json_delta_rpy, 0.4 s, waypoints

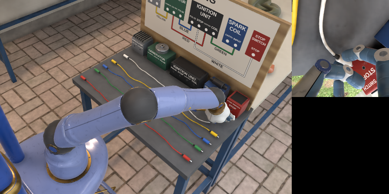R 603 -285 14, 50 -1 -87, 87 0 50, 19, tips 0 28 103, 11 5 132, -12 3 133. Base. Camera -163 -535 910, 52 44 -73, 69 -72 5

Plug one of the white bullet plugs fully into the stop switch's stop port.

{"arm": {"position": {"x": 2.3, "y": -0.7, "z": 0.8}, "rotation": {"roll": 0.0, "pitch": 0.5, "yaw": 1.0}, "grip": 0.03, "thumb": {"thumb_x": 0.0, "thumb_y": -0.2, "thumb_z": -0.8}, "index": {"index_x": -6.5, "index_y": -1.2, "index_z": -3.6}, "middle": {"middle_x": 7.4, "middle_y": -0.7, "middle_z": -4.4}}}
